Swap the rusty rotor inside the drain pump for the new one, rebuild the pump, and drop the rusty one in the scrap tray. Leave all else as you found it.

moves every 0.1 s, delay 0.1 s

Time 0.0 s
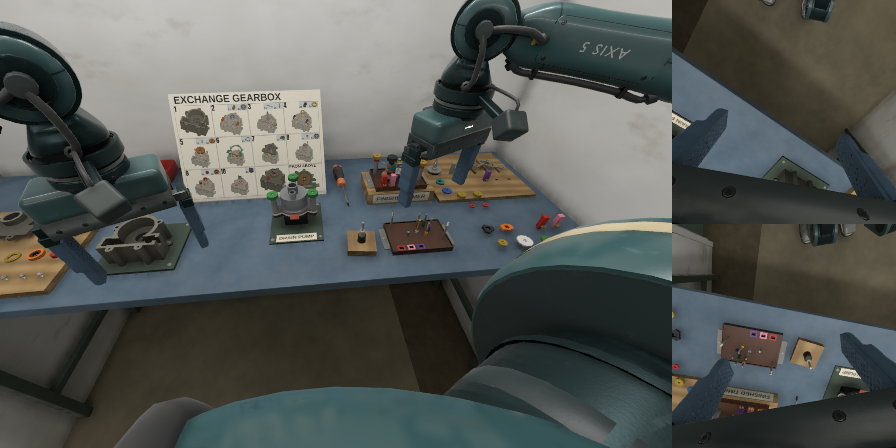C543 R537565337500600501413500451110e604521305 L437570305500600499414499450110e385526252 E470543

hold
B503502496
B512506487
B524511473
B537517460
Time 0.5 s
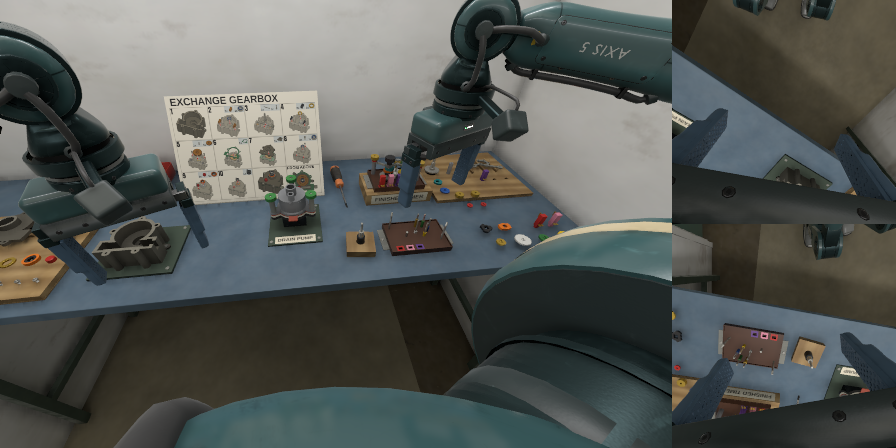C543 R536565337500600501413500451110e604521306 L436570305499600500414499450110e385527251 E470543

B547521449
B554524442
B558526437
B560527435
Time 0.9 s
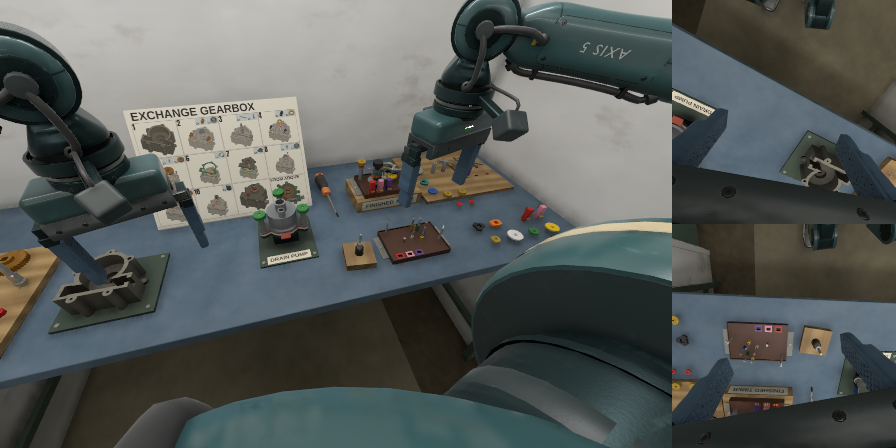C543 R537565337500600501413500451110e605521306 L437570305500600499414499450110e387526248 E470543

B558526436
B554523440
B547520448
B538517458
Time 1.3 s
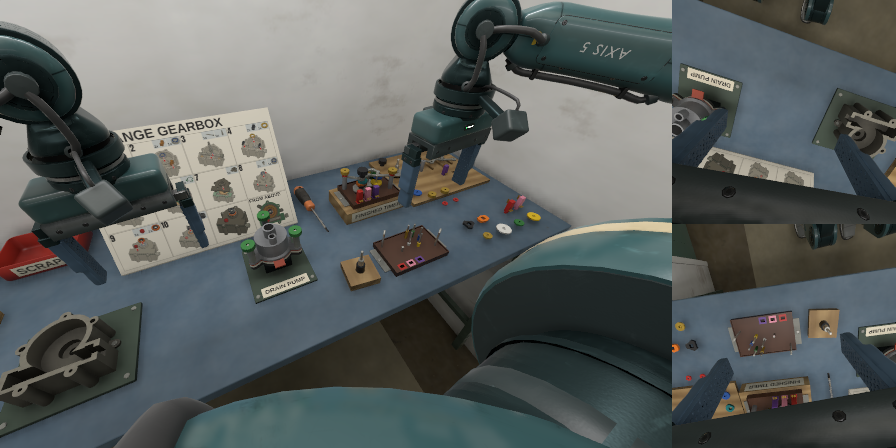C543 R537565337500600501413500451110e605521306 L437570305500600499414499450110e387526249 E470543

B527513470
B515507483
hold
hold
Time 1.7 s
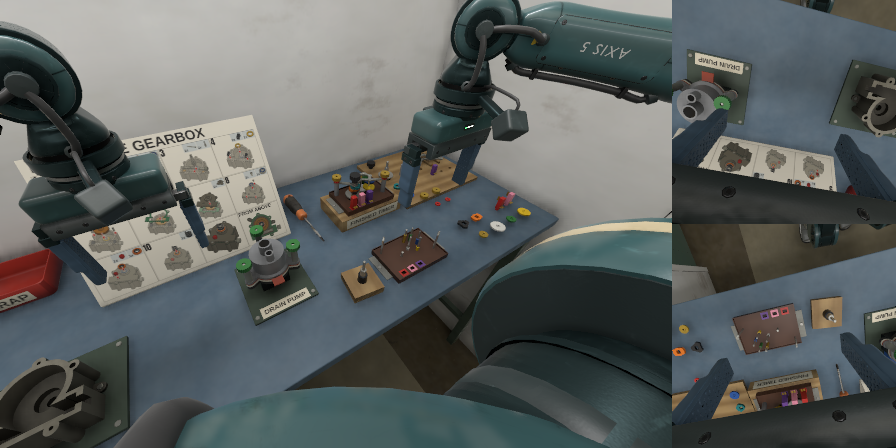C543 R537565337500600501413500451110e605521305 L437571305500600499414499450110e385526252 E470543

hold
hold
hold
hold
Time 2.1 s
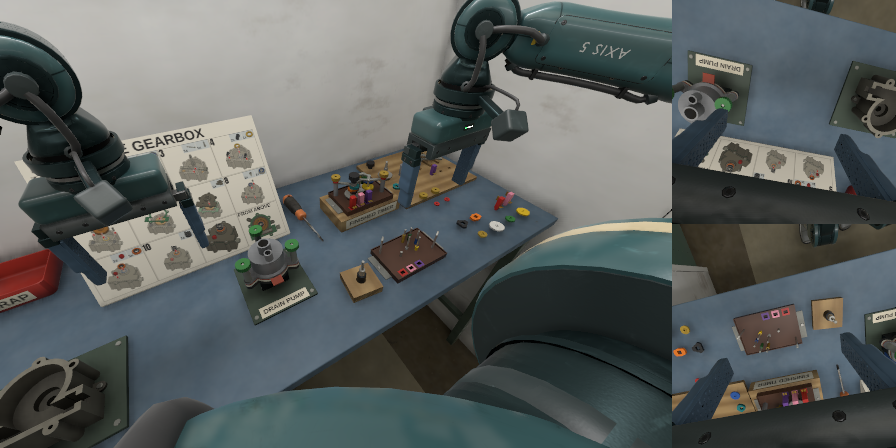C543 R537565337500600501413500451110e604521305 L437570305500600499414499450110e385526252 E470543

hold
E509501
E532503
E561505
E580506
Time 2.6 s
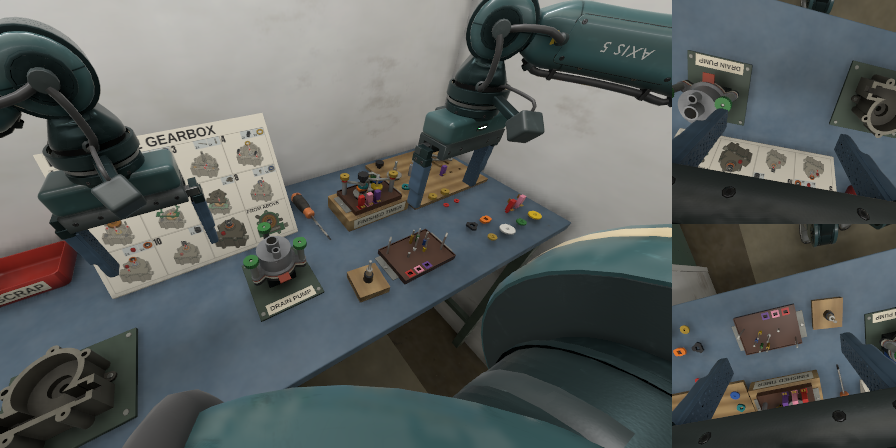C543 R543565334500600501410500456110e609521298 L442570309500600499411499455110e387526259 E473543

E578506
E554504
hold
hold
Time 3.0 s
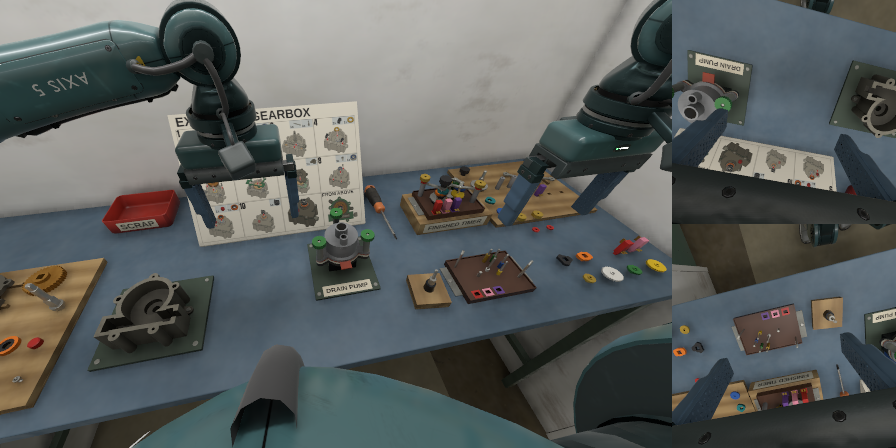C545 R572565316500600501401500484110e624520263 L467570322499600500401499483110e400526290 E490545

hold
hold
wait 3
R500500500500501500500
R501501500500503501500
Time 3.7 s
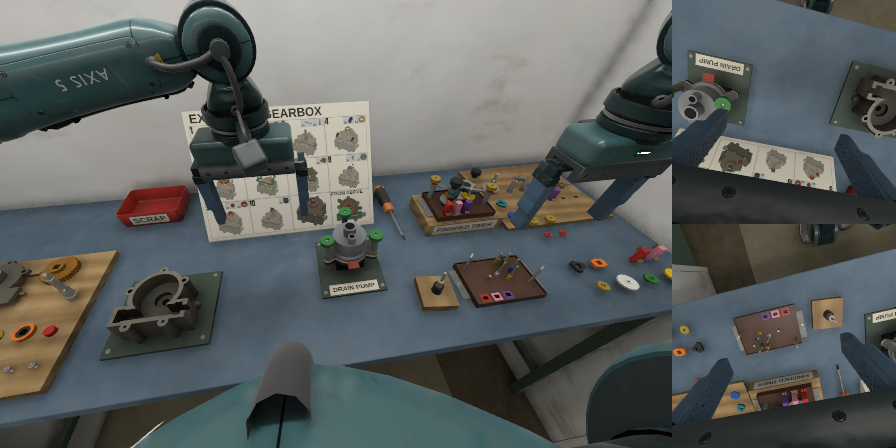C545 R574565314500600501401500487110e625520260 L469570322499600500401499485110e402526292 E491545

R503501500500506502500
R504502501500509502500e503506496
R505502501500512503500e503506494
R505503501499514504500e503509495
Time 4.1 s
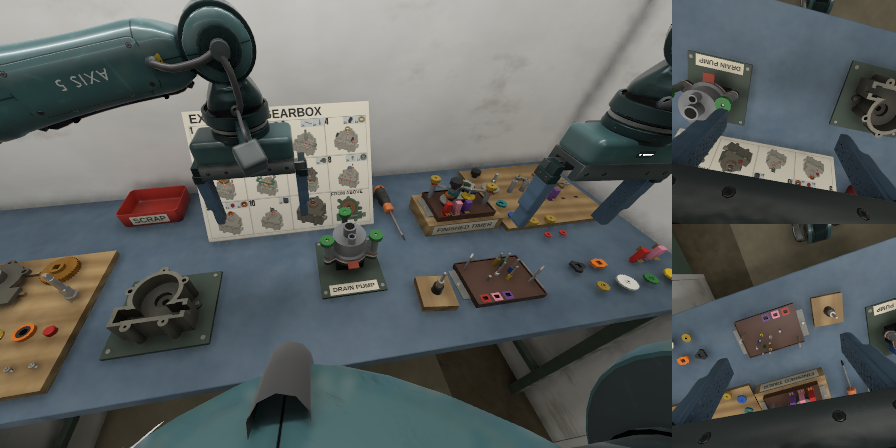C545 R575565315498600501400498497110e626523259 L469570322499600500401499485110e402526292 E491545

R506505501499517505500e504514494
R505506502499519505500e504515495
R504507503498521506500e504520497
R502508504497523507500e504521497
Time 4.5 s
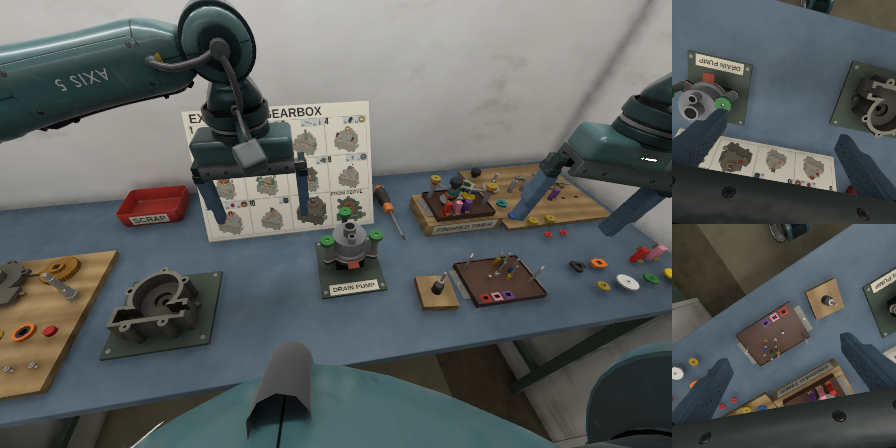C545 R577567315490600501403490522110e627528257 L469570322499600500401499485110e402526292 E491545

R499510504496524508500e502524501
R496510505495524508500e501524503
R493511506494524508500e500525506 Le501500500
R490511508493524508500e499524509
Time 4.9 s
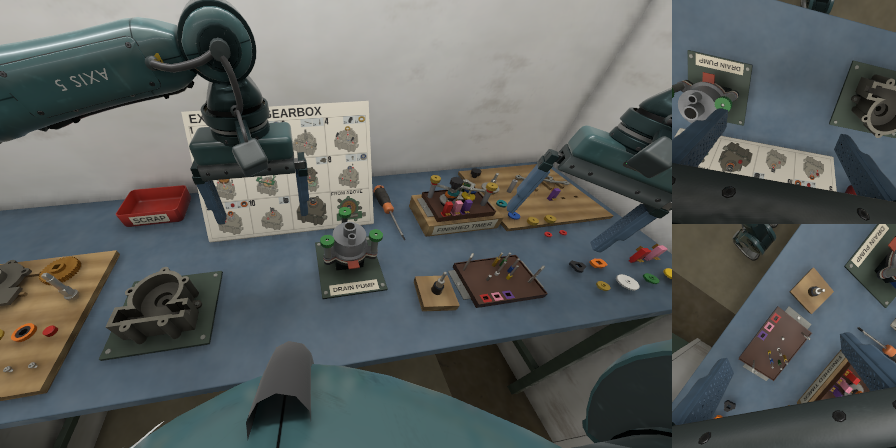C545 R576571317479598500418482554110e628537257 L469570322499600500401499485110e402526292 E491545

R485510510492524508500e496525514
R481510510491523507500e494525517
R477509511490522505500e491521523
R473507512489521504500e489518526
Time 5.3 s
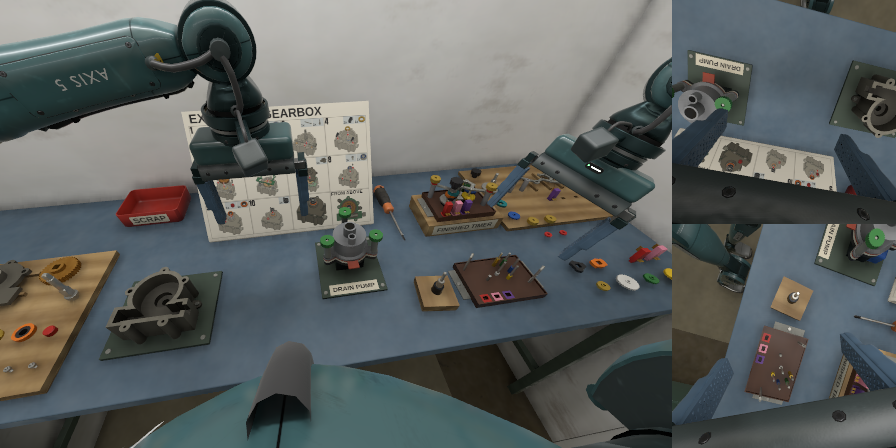C545 R570576321468595498443483580110e627548262 L469570322499600500401499485110e402526292 E491545

R470505512489519503500e488514527
R469503512490518501500e486510529
R468500511490517499500e484506531
R468498511491517497500e482501532
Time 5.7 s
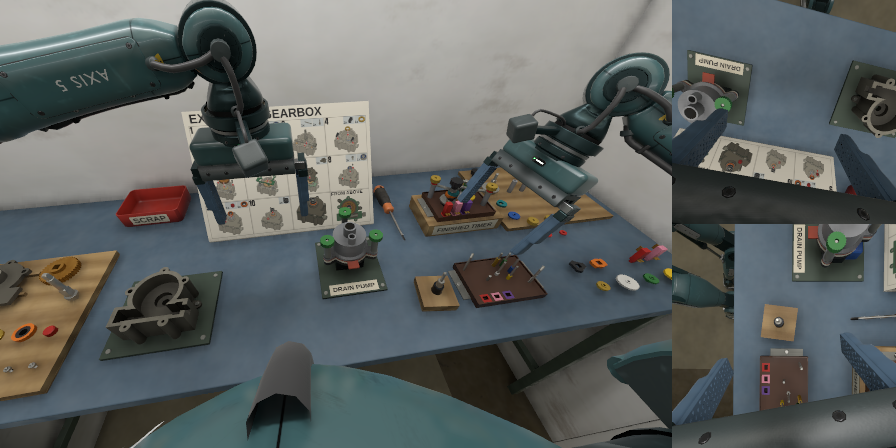C545 R557577326464593492467495594110e622554274 L469570322499600500401499485110e402526292 E491545

R468497510492516495500e482495531
R469495509493515493500e481490531
R472494508494515492500e480487529
R475493508496515491500e481484526
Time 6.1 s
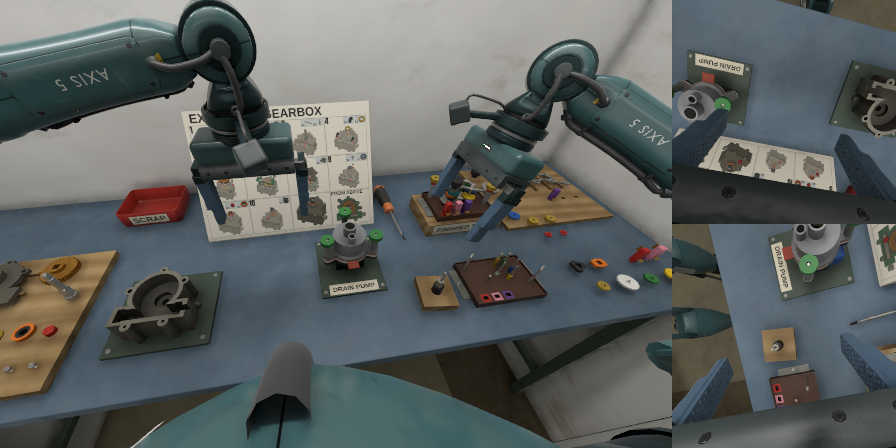C545 R544576330469595489489508599110e614552287 L469570322499600500401499485110e402526292 E491545

R477493508497515490500e481481524
R480492507499514490500e482478521
R483492506500513490500e483477518
R487492506501513490500e483478514
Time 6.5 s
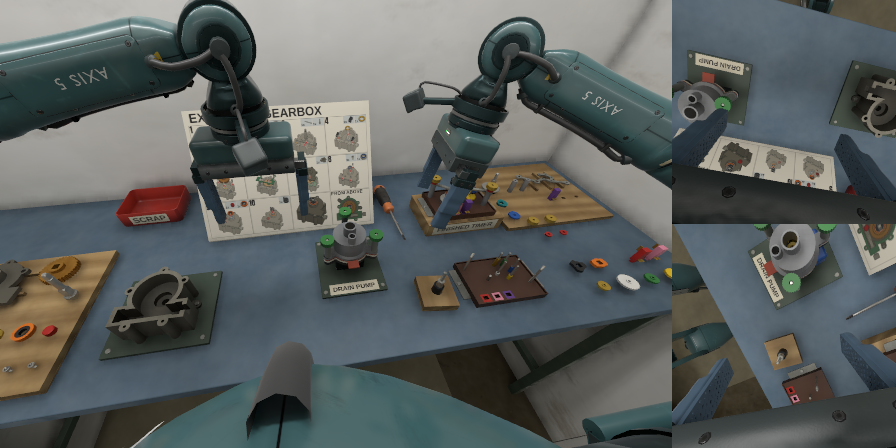C545 R535572334481598491511511599110e606544298 L469569322499600500401499485110e402525292 E491545

R489492506502512490500e484479513
R492493505503511491500e486480510
R494494504503510493500e490482506
R496494504503509494500e491486505
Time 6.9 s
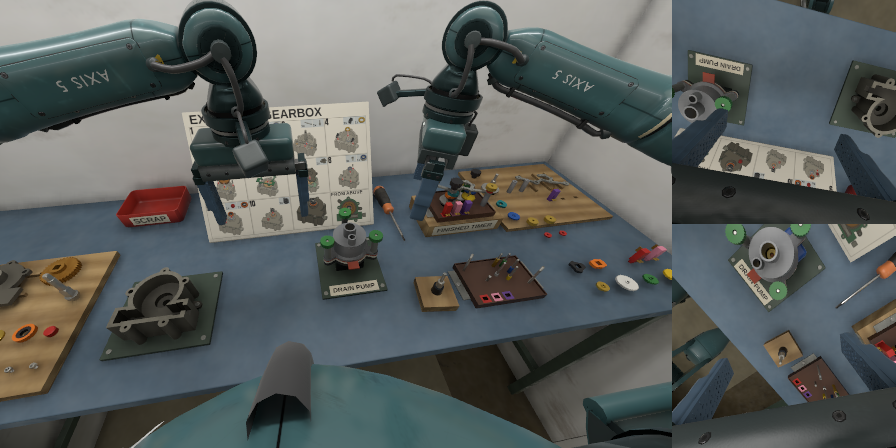C545 R531570336493600496529506595110e599536303 L469570322499600500401499485110e402526292 E491545

R497495504502507495500e492487504
R498496503502505496500e494491503
R499498501501503498500e497494501
R500499500501501499500
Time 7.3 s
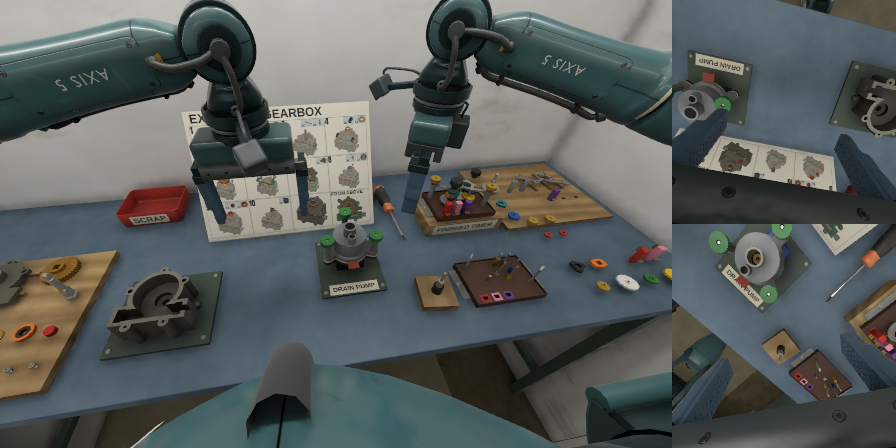C545 R530568337500600500539500592110e596531305 L469570322499600500401499485110e402526292 E491545

hold
R500500500500500500500
hold
R500500500500500500460 L500500500500500500460
R499498501500506500460 L496497499500494500460
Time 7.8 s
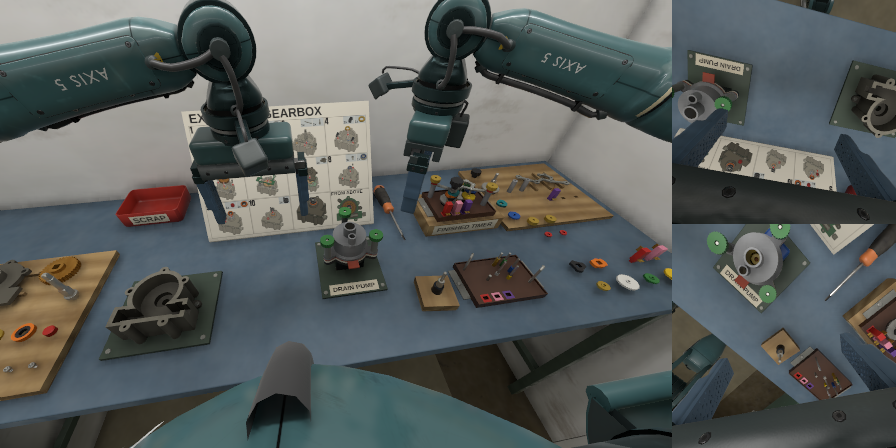C545 R530568337500600500539500592110e596530305 L469570322499600500401499485110e402526292 E491545

R498496501500516500460 L490493498500485500460
R495498501500526500460 L480491496500475500461
R491503502500534499460 L470493493500467500500
R487508503500539499460 L462496492500462500500
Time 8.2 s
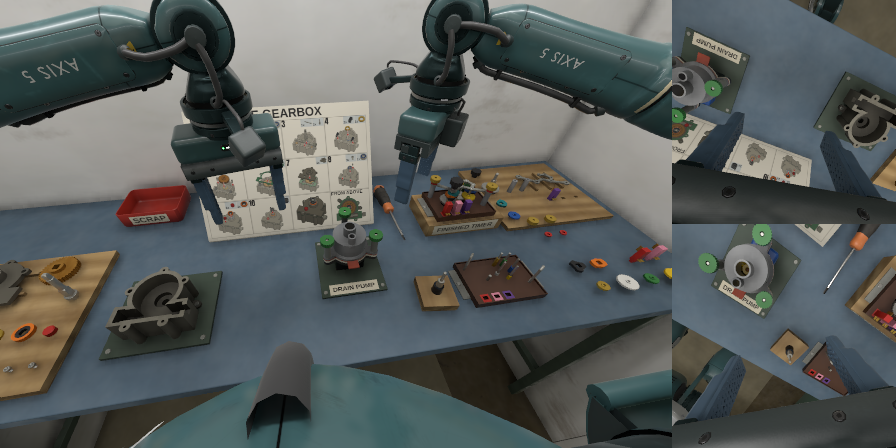C545 R528567338500600500562500578079e595529305 L464567321500600500408499460074e398525290 E491545

R485511503500541500464 L459499492500461500500
R485514503500541500500 L458500491500461500500
R488515503500541500500 L457500490500461500500e470499469
R489516503500541500500 L456501491500461500500e471500467
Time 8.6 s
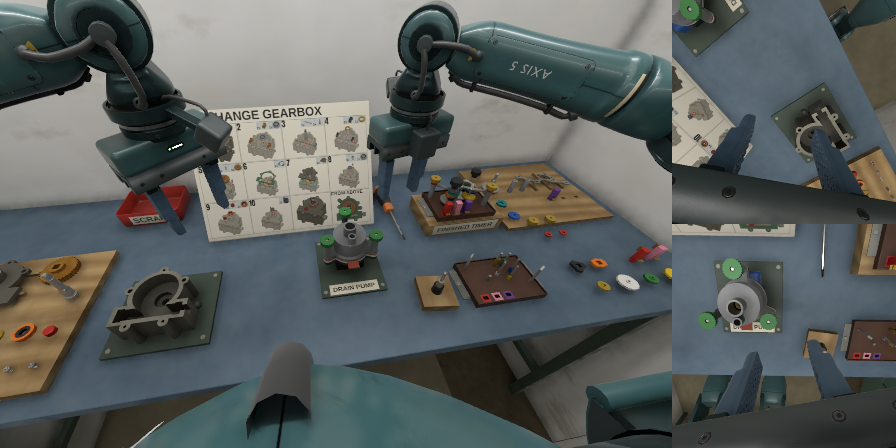C545 R523572339500600500595500531043e591530308 L447566317500600500443500418058e386525280 E491545

R491516502500541500500 L456502491500461500500e474502467
R493518501500541499500 L456503491500461500500
R495518501500541499500 L457504491500461500500
R495518501500541500500e497503502 L458505491500461500500
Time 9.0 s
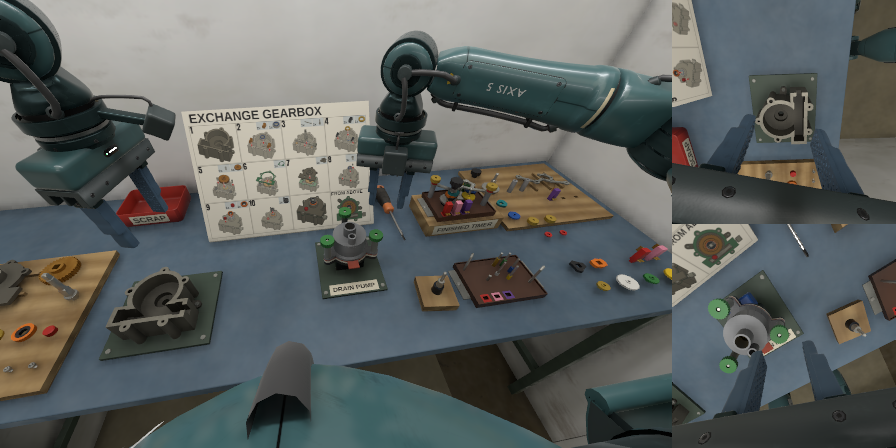C545 R519579340500600500596500473038e588531310 L428567314500600500496500400058e374526266 E491545

R496519501500540500500e499503501 L461507492499461500500
R498519500500540500500 L468508494500466500500
R499520500500541500500 L478510496500473500500
R499518500500536500500 L489508497500483500500
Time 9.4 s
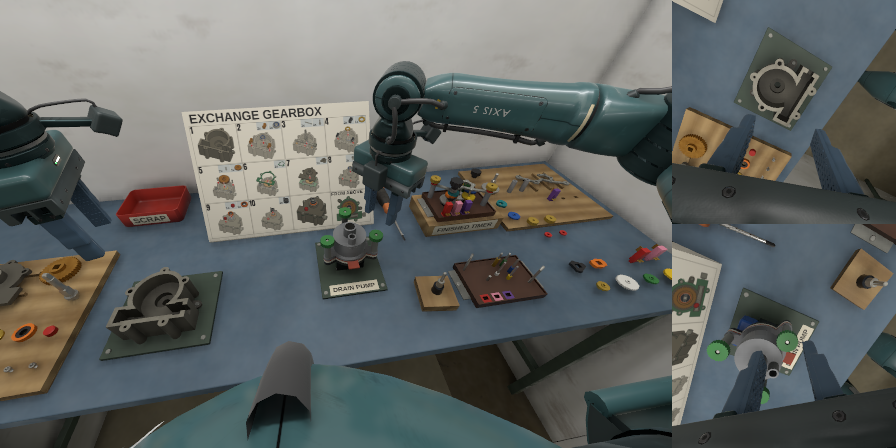C545 R518587340500600500566500425038e587533311 L413570311500600500546500411058e367529254 E491545

R499514500500529500500 L496504499
R500508500500518499500
R500504500500508500500
R500501500
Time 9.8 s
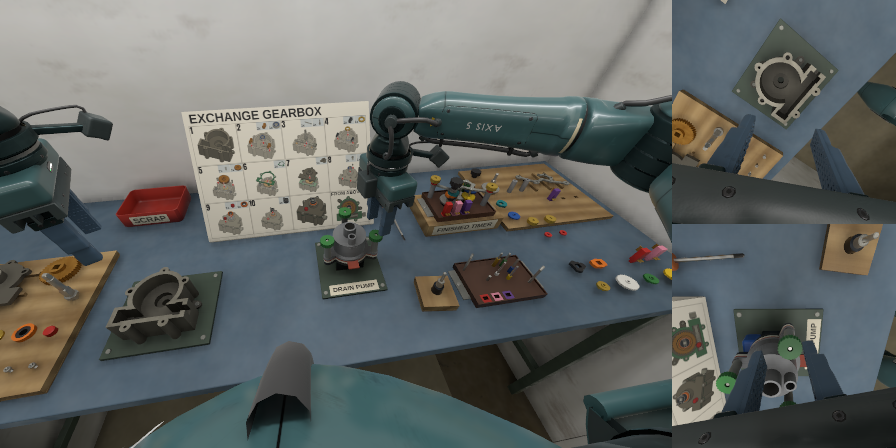C545 R517592340500600500535500406038e587536311 L411572310500600500555500417058e366530251 E491545

R500500500500500500500
hold
R500504498500499500500
R499511495500498500500
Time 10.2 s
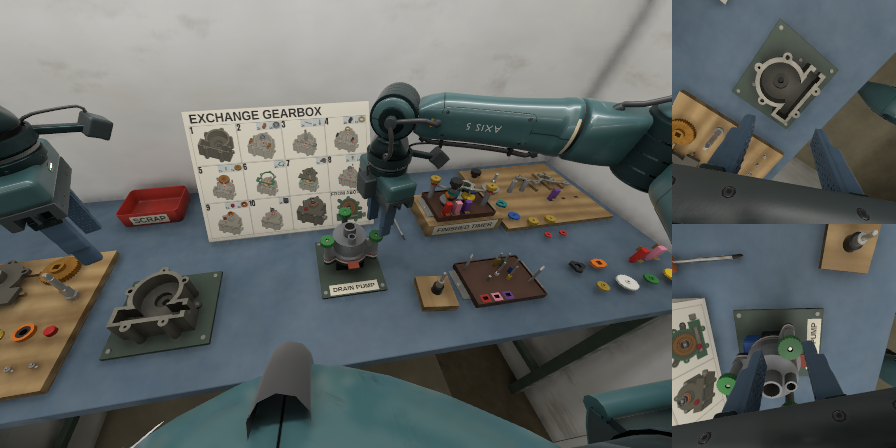C545 R517592340500600500535500406038e587536311 L411572310500600500555500417058e366530251 E491545

R499516495500498500500
R499516497
R500511499500499500500
hold
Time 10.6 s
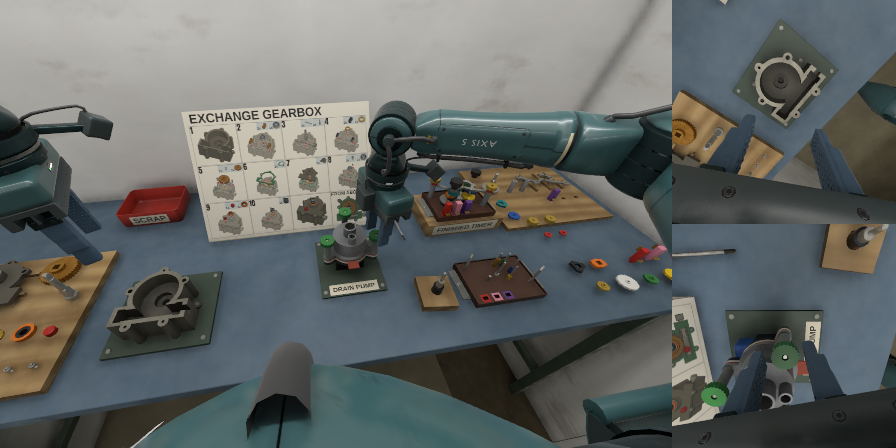C545 R517598339500600500537500407038e587538311 L411572310500600500555500417058e366530251 E491545

R500501500
hold
R500500500500500500462
hold
R499500500
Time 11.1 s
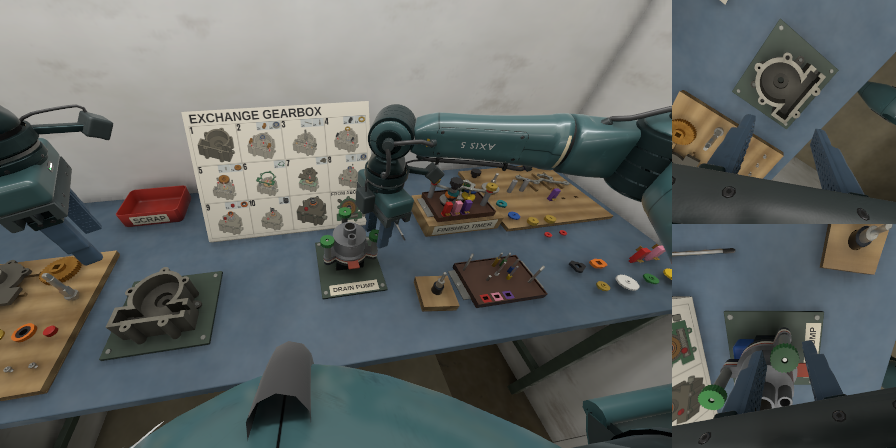C545 R517599339500600500537500407034e587539311 L411572310500600500555500417058e366530251 E491545

hold
hold
hold
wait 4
R499500500500476500500
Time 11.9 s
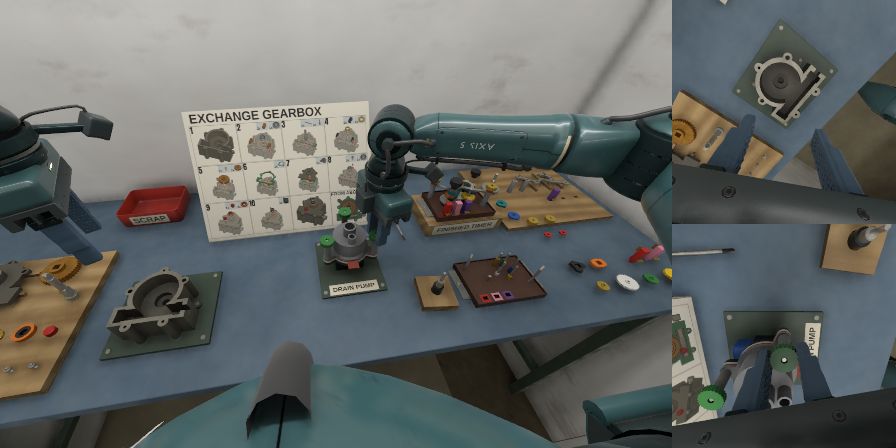C545 R517599338500600500537500407026e587539311 L411572310500600500555500417058e366530251 E491545

R499500500500451501500
R499500500500439501500e500499500
R499500500500438501500
R499500500500438501500
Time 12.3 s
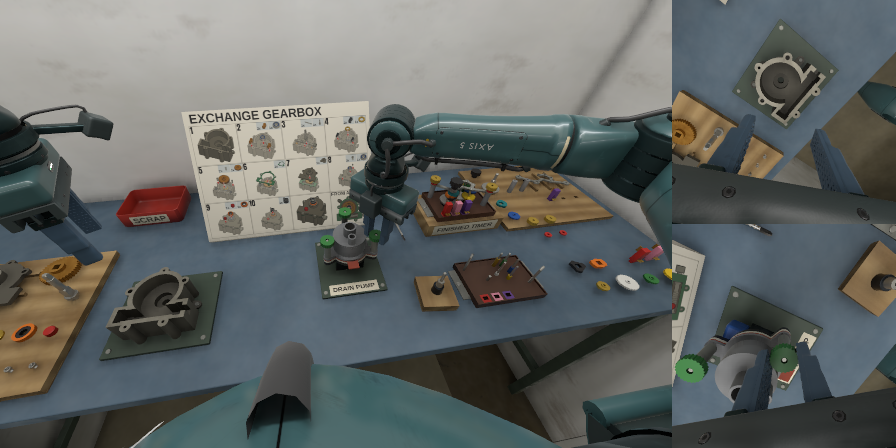C545 R517599338500600500580500440026e587539311 L411572310500600500555500417058e366530251 E491545

R499500500500437501500
R500500500500437502500
R500500500500438502500e501498499
R500500500499438502500
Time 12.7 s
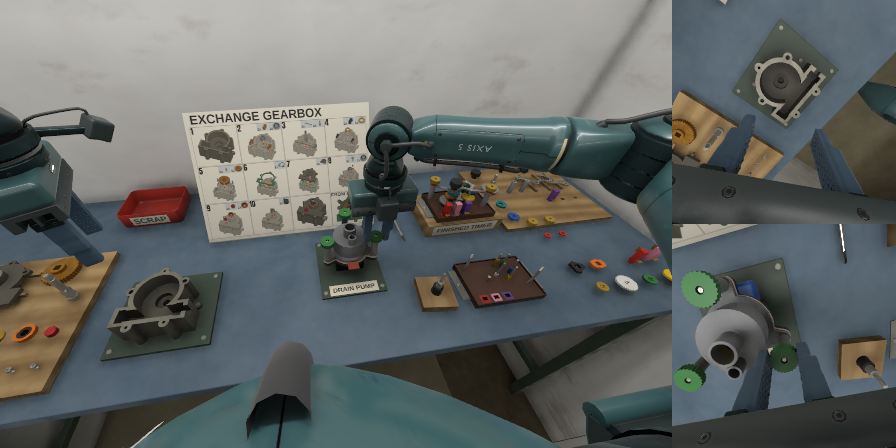C545 R517599339501600500597499525026e587540311 L411573310500600500555500417058e366531251 E491545

R500500500499438501500
R500500500500438501500
R501500500500438501500
R501500500499438501500
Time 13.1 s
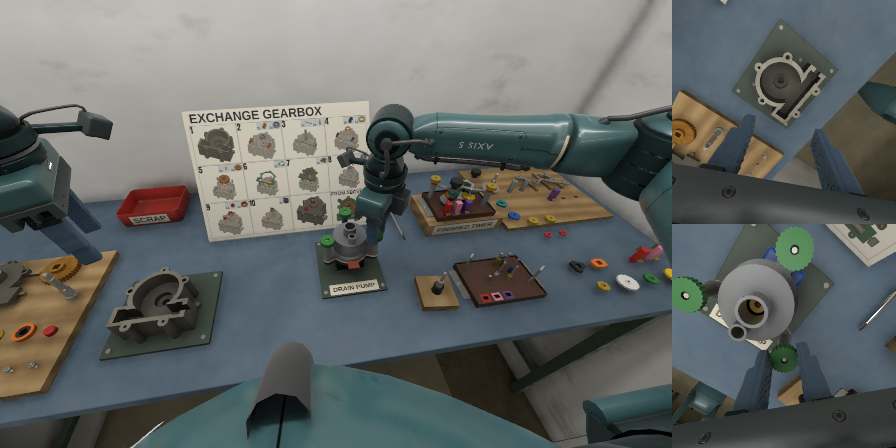C545 R517599338501600500542499591026e587539311 L411572310500600500555500417058e366530251 E491545

R501500501499438501500e502498499
R501500501499438501500
R501500501499438501500
R501500501500438501500
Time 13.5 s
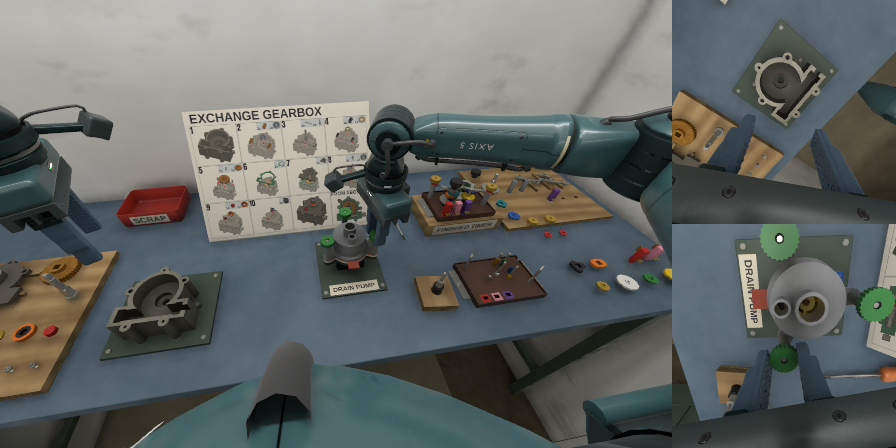C545 R517599338500600500456500590026e587539311 L411572310500600500555500417058e366530252 E491545

R501500501500438501500
R501500501500438501500
R500500502500438501500e500499500 L500500500
R500500502500438501500
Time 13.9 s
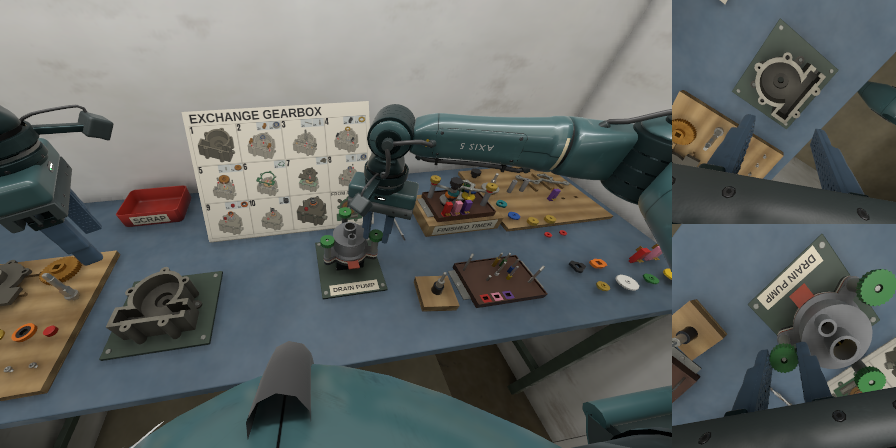C545 R517599338500600500403500523026e587540311 L411572310500600500555500417058e366530251 E491545

R500501502500438501500
R500501502500437501500
R500501502500441502500e500498499
R499501501500463502500
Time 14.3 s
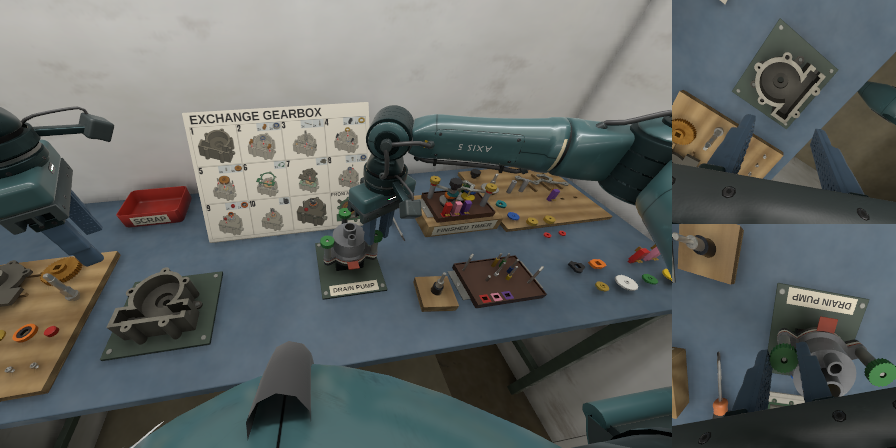C545 R517599338501600500421501439026e587540312 L411572310500600500555500417058e366531252 E491545

R499501501500485501500
hold
hold
R499501501500525501510
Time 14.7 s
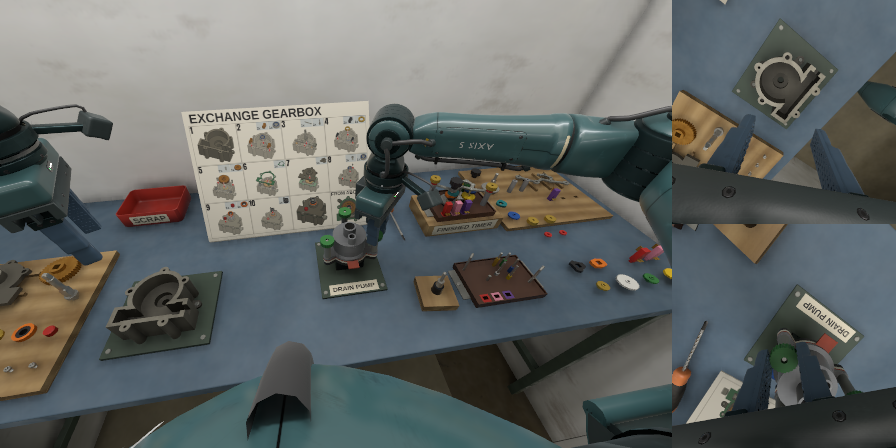C545 R517598338501600500446500416026e587539311 L411572310500600500555500417058e366530251 E491545

R499500501500550500509
R499500501500562500500
R500500500500562500500
R500500500500562500500
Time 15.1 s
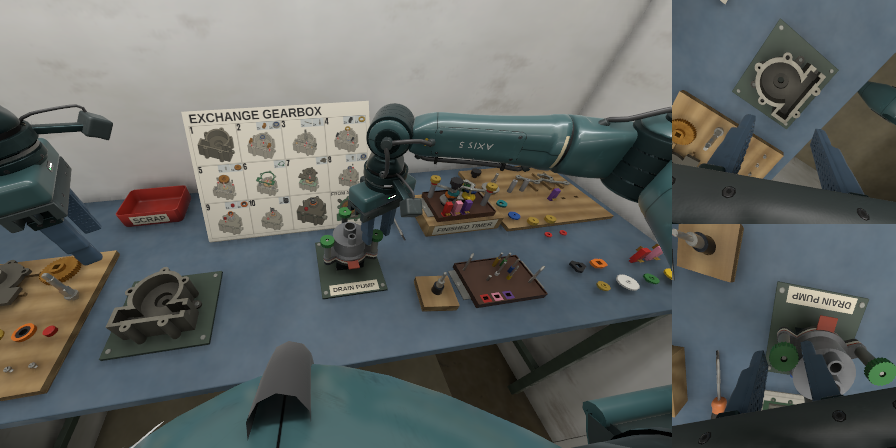C545 R517598338500600500410500457035e587539311 L411572310500600500555500417058e366530251 E491545

R500500500500562499500e500498500
R500500500500562499500
R500500500500562499500
R500500500500562500500
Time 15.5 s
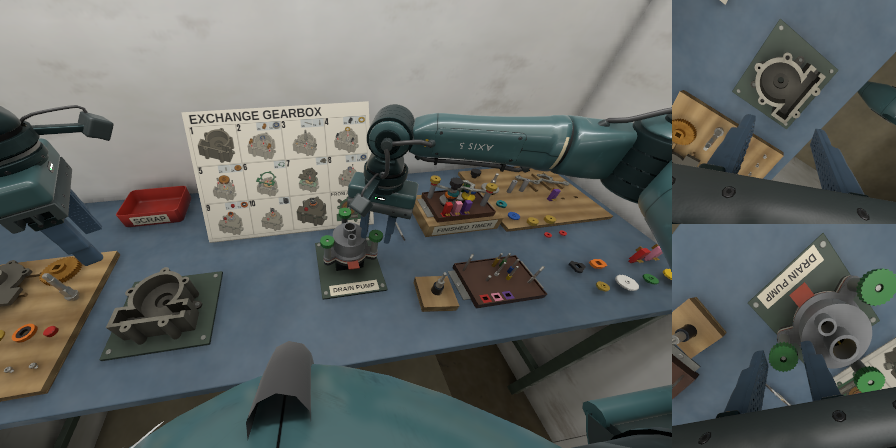C545 R517599338500600500410500543035e587540311 L411572310500600500555500417058e366530251 E491545

R500500500500562500500e501498500 Le500501500
R500500500500561499500
R500500500500562499500
R500500500500562499500
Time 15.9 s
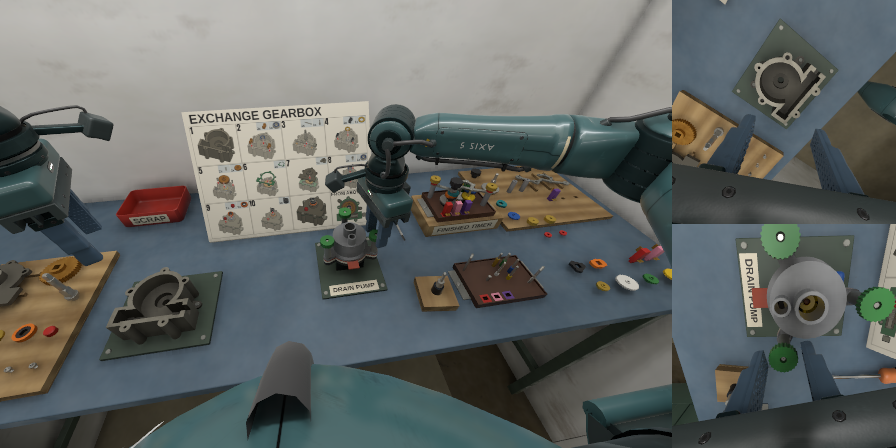C545 R517599338500600500475500597035e587539311 L411572310500600500555500417058e366531251 E491545

R501500500500562500500
R501499500500562500500e502497499
R500500500500562499500
R500500500500562499500
